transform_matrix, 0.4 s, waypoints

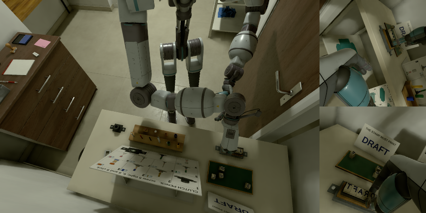R 566 128 52, 7 8 -99, 91 -42 3, 4, tips 22 41 154, 24 74 155, 8 56 79. L 327 121 14, 36 -92 -15, -79 -38 47, 119, tips 21 14 152, 30 -130 154, 6 -130 154. Base. Camera 725 -146 890, -46 -4 -89, 10 99 -10
right matrix: 0.412 0.908 0.073 0.566 0.905 -0.417 0.084 0.128 0.106 0.031 -0.994 0.052; gripper: 0.004; thumb: 0.022 0.041 0.154; index: 0.024 0.074 0.155; middle: 0.008 0.056 0.079
left matrix: 0.493 -0.793 0.358 0.327 0.054 -0.382 -0.922 0.121 0.868 0.474 -0.146 0.014; gripper: 0.119; thumb: 0.021 0.014 0.152; index: 0.030 -0.130 0.154; middle: 0.006 -0.130 0.154
base: 0.000 0.000 0.000

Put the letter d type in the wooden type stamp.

right matrix: 0.412 0.908 0.073 0.566 0.905 -0.418 0.083 0.129 0.106 0.032 -0.994 0.051; gripper: 0.060; thumb: 0.020 -0.002 0.155; index: 0.022 0.117 0.156; middle: 0.008 0.055 0.091
left thumb: 0.021 0.013 0.152
